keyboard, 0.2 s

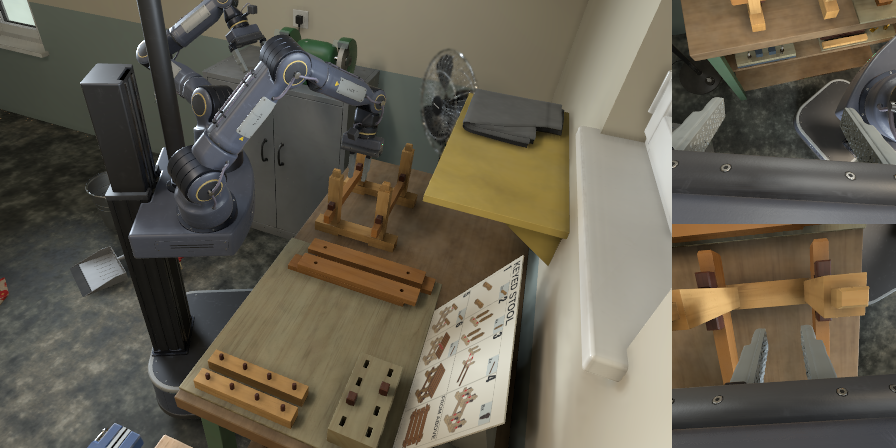R 103 726 1145, -8 98 -19, -93 0 37, 31. L -231 553 1532, 47 79 -39, -63 0 -77, 110. Base. Camera 928, 3 62 78, 100 -5 0

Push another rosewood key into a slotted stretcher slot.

R> d5 r1 s46 i3 l1
